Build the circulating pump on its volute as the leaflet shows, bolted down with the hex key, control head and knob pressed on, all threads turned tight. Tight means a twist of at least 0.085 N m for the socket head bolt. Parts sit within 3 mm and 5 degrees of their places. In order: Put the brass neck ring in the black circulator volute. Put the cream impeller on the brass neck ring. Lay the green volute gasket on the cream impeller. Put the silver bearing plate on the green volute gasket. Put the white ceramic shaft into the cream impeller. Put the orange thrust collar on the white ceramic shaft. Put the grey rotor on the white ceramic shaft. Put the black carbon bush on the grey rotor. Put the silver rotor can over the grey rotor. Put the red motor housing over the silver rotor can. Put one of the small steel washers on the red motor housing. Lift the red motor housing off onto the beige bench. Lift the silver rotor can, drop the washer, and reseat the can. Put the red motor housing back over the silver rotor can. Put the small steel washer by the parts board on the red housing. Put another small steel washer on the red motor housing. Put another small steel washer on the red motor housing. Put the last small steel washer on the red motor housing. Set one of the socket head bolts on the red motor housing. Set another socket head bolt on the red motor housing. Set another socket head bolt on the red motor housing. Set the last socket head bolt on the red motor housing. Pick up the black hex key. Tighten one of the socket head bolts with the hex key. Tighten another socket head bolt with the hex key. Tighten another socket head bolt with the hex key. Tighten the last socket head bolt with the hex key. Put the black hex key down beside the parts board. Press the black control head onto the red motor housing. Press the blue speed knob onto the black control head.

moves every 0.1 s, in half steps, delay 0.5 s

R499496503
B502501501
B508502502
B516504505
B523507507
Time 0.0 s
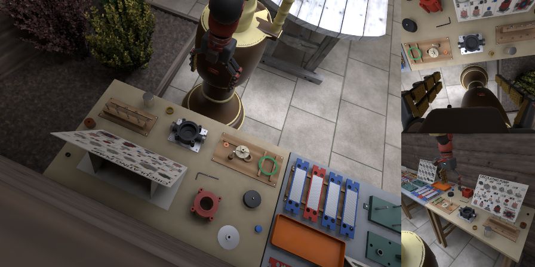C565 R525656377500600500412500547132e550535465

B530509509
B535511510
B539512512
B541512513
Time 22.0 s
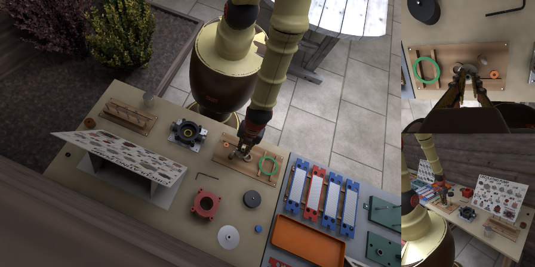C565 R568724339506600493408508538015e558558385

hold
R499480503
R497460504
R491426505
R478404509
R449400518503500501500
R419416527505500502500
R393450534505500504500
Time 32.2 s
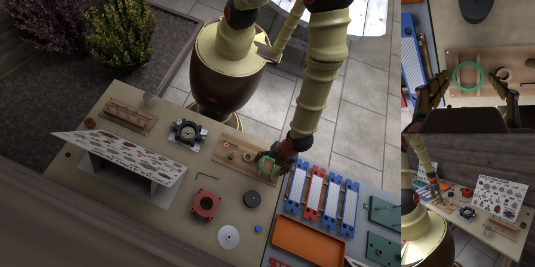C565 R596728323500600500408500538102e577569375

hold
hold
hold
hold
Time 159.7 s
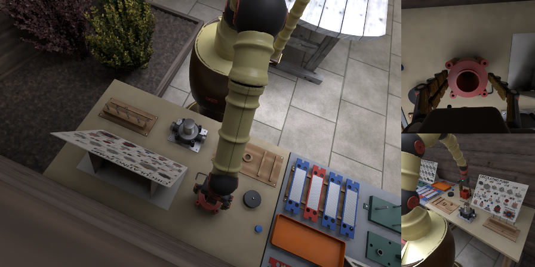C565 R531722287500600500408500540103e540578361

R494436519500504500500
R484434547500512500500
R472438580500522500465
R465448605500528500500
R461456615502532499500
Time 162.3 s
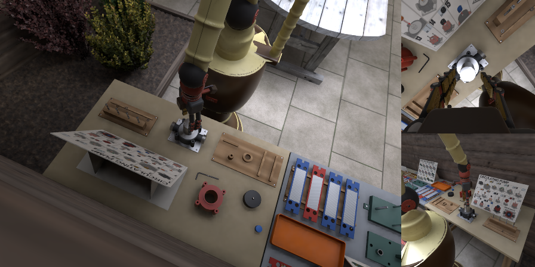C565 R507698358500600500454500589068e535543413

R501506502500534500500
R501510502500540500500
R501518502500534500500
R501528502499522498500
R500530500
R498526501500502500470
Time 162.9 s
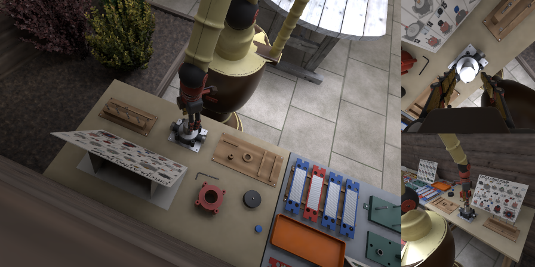C565 R507698358500600500460500592068e534544413

hold
R500502504
R500496504498500501500
hold
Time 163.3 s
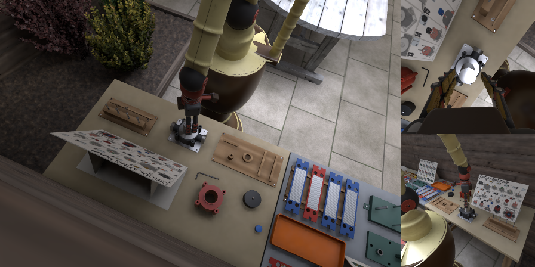C565 R508703358500600500483500598068e533546410

hold
hold
hold
hold
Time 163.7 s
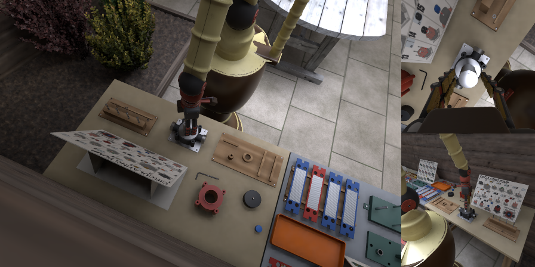C565 R508706358500600500484500599068e532547407

hold
hold
hold
hold
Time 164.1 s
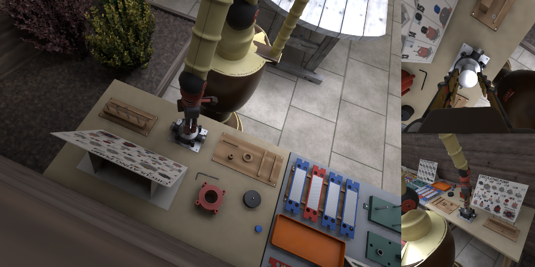C565 R508706358500600500484500599048e532547407

hold
R500488500
R500476500
R499468503
R500464504
R499464503
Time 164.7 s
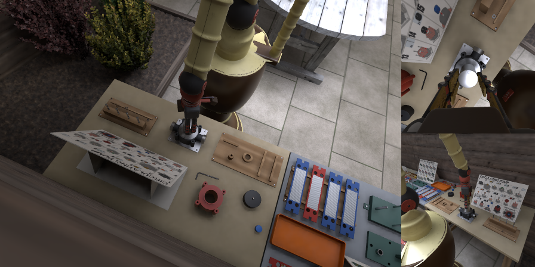C565 R508706358500600500484500599047e532547407

R498464501
R498466501
R498464501
R500464504
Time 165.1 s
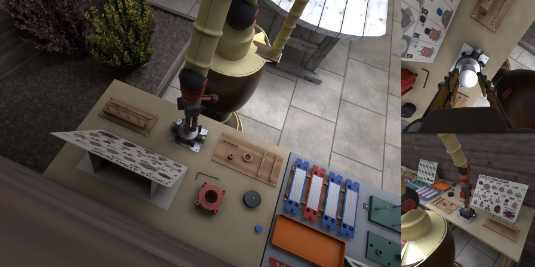C565 R508702358500600500484500599047e533546410

R502462504
R512466501500494500500
R526474498500486500500
R544488497500476500500
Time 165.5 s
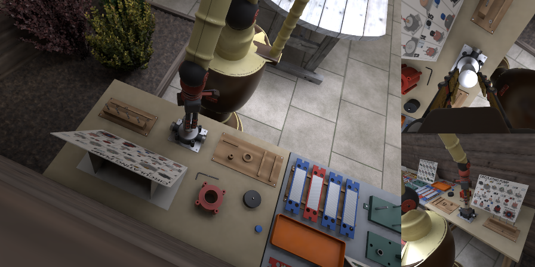C565 R508695358500600500484500599047e535542414

R556498495499468498500
R562504494499464498500
R565506495499464498500
R563508496499464498500
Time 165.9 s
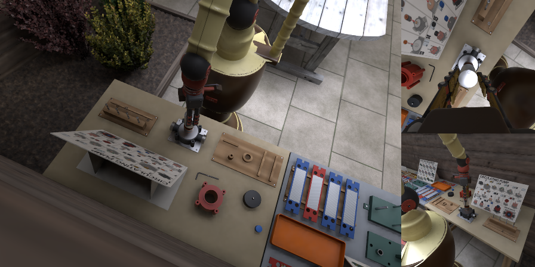C565 R509688358500600500481500598047e538540419

R563510496501464497500
R559516496501462497500
R557524497499462498500
R554532499499462498500
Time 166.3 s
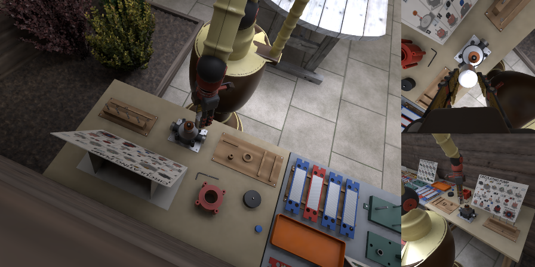C565 R521689356499600500459500591047e542539421

R550538501499464498500
R546542501499464498500
R542546503499464498500
R539548502499464498500
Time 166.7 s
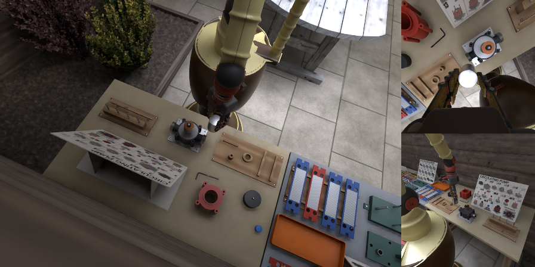C565 R534692355500600500436499577047e546540419

R536548504499468498500
R526544502499478498500
R515538503499486498500
R506530503
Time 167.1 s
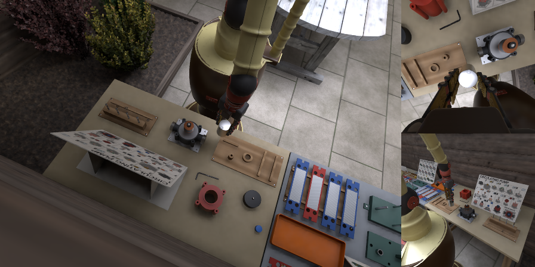C565 R545700354500600500418499558047e548543412

R500522504
hold
R499500503
hold
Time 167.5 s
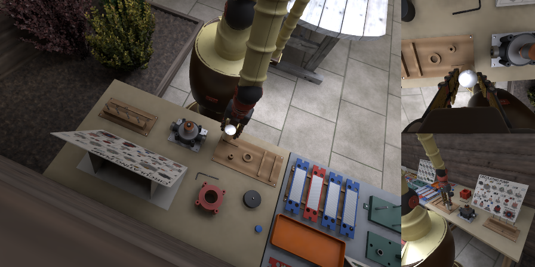C565 R551711354500600501409500540047e551548404

hold
R498498501500498500500
R496496497504496498500
R497494495509494495500
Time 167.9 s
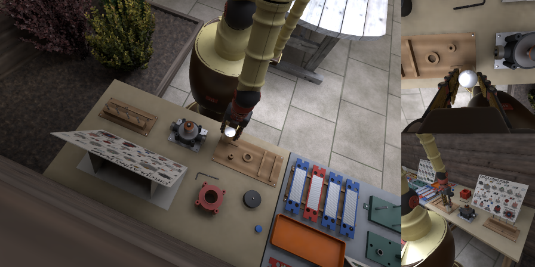C565 R552715354500600500408500539047e551551399

R496494493515492494500
R498496492517490493500
R498496492514490493500
R498496492513490491500
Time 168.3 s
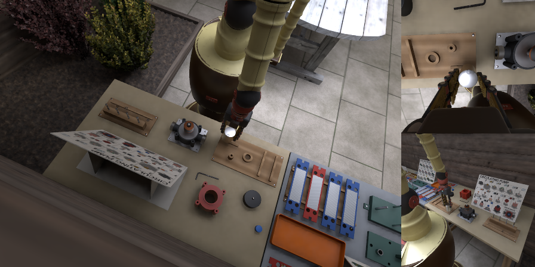C565 R552715354500600501408500538047e551551399

R496496493513490491500
R496496493514490493500
R496498493514494493500
R495498491514496493500
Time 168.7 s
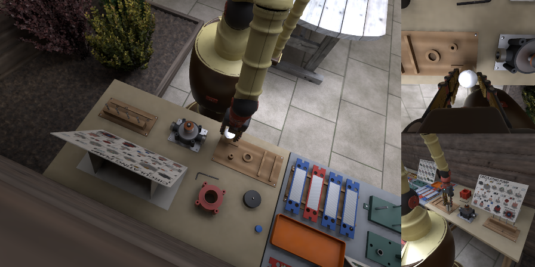C565 R551715352504599511405501532047e550553394

R495500491514496493500
R494500494515498494500
R494500494515500494500
R494500494515500494500
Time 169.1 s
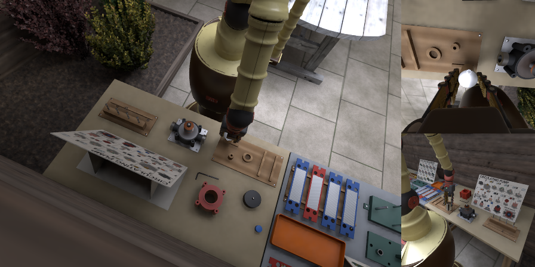C565 R551715350509597521403503526047e548555389

R494500494514500493500
R495500496512500493500
R496500493513500495500
R497500495513500495500
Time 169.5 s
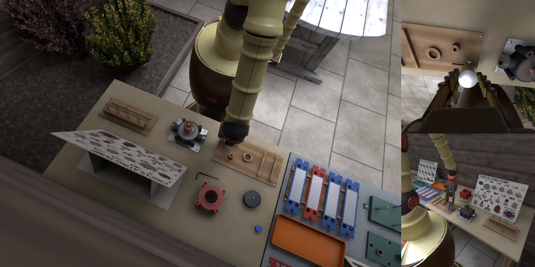C565 R550715348513594532403505524047e546560382

R497502495513500495500
R495502496512500493500
R494500494512500493500
R494500494513500495500
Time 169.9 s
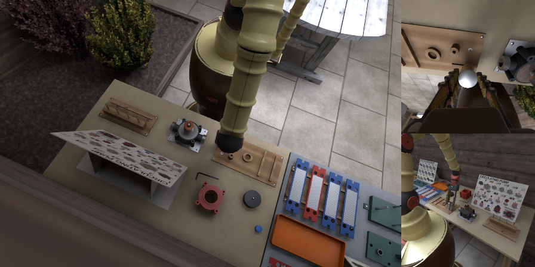C565 R549716346518589542403507525047e543565375

R495500496513500495500
R495500496513500495500
R495500496511500494500
R496500497509500495500
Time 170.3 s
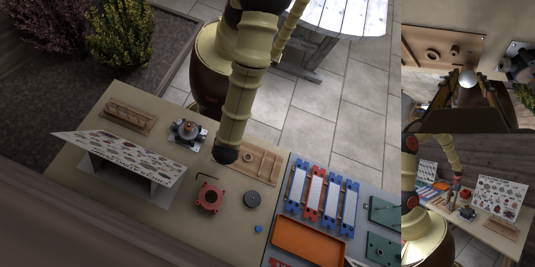C565 R549717345521584550404509526047e542570369

hold
hold
hold
hold
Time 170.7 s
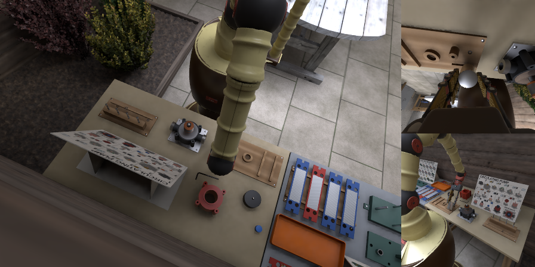C565 R548717343524578558404510527047e540576363

hold
hold
R496480502
R491458505496502502500
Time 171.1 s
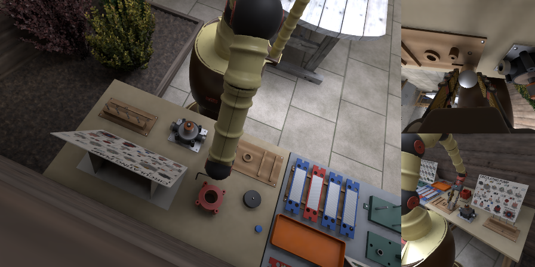C565 R548718342525576560404510527047e539579361

R469430514485504506500
R446412526474506511500
R423404534465508516500
R411410538463510520500
R401420539458510522500
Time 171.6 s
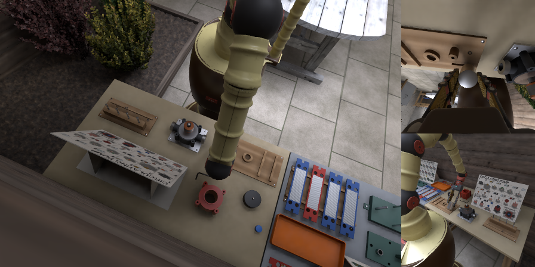C565 R548717343525576560404510527047e539578362

R393432538455510526500e502418641
R400454537457510525500
R412476535463510524500
R437498526474508518500
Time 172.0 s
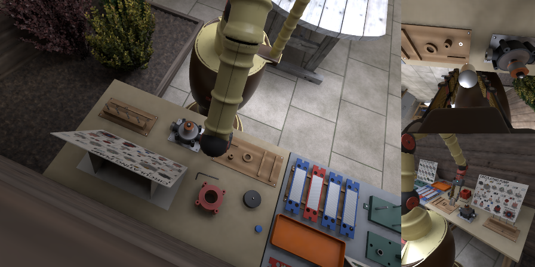C565 R538701347522586545405508530047e537559381

R462506513484504513500
R482508505
R494502501499500503500
hold
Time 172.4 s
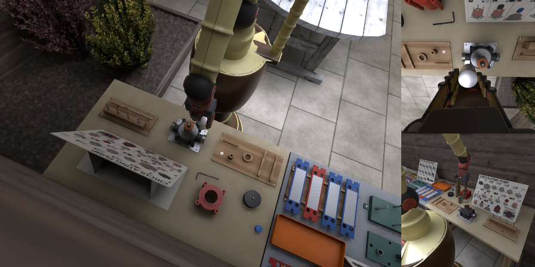C565 R517687354509599514407504536047e537541410

hold
hold
hold
hold
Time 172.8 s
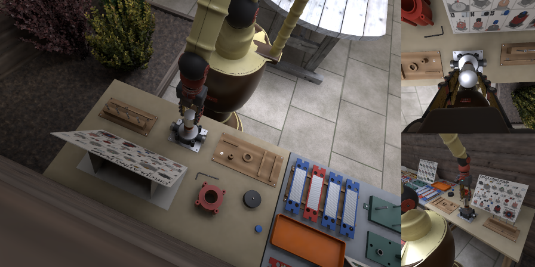C565 R508688358501600500408500538047e538540419

hold
hold
R499498503
R499502503498500501500
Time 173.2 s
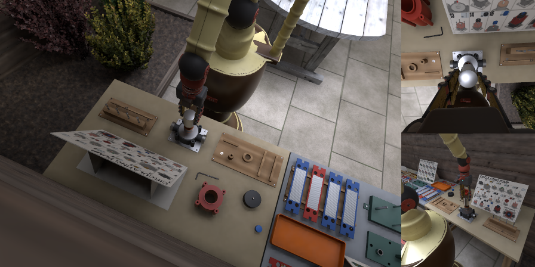C565 R508688358500600500408500539047e538540419

R498506501
R500508500
R501508502
R499510503
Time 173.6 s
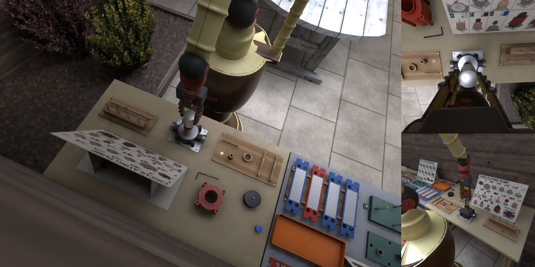C565 R508688358500600501408500539047e538540419

R499510503
R499508503
R499508503
R499508503
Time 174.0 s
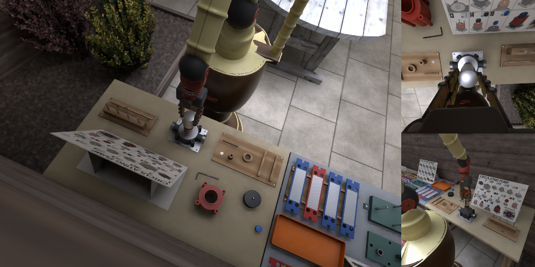C565 R508690357500600500408500539047e537540418

R499508503
R499508503
R499508503
R499508503
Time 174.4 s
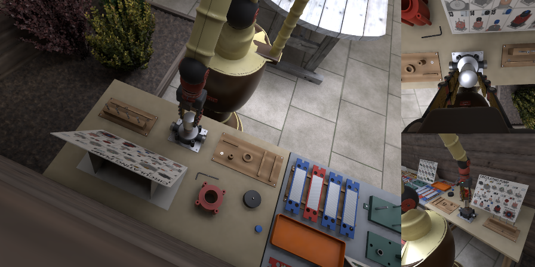C565 R508693357500600500408500539047e536541416

R501508502
R502508504
R499508503
R499508503
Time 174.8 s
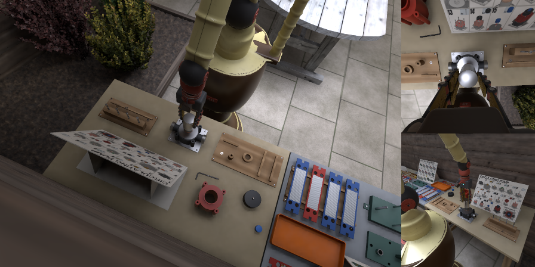C565 R507695358500600500408500539047e536542415

R499508503
R499508503
R499508503
R499508503
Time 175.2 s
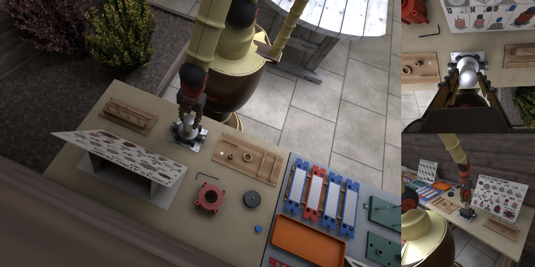C565 R508698358500600500408500539047e535543413

R499508503
R499508503
R501508502
R501510502
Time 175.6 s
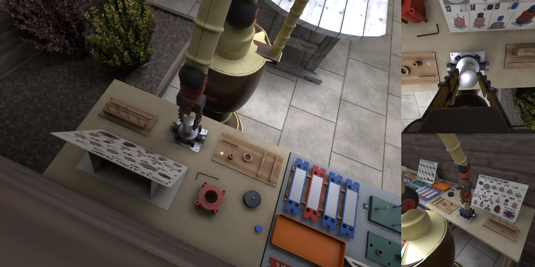C565 R507700358500600500408500539047e534544411

R499510503
R499508503
R499506503
R499506503
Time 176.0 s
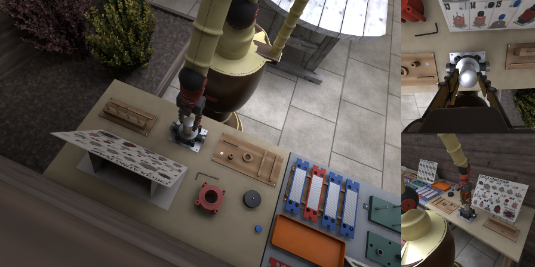C565 R507702358500600500408500539047e533545410

R499506503
R498504501
hold
R499496503
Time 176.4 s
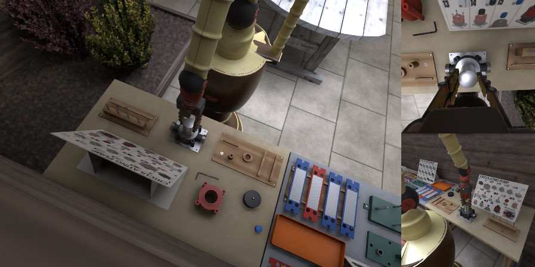C565 R508705358500600500408500539047e532547408

hold
hold
hold
hold
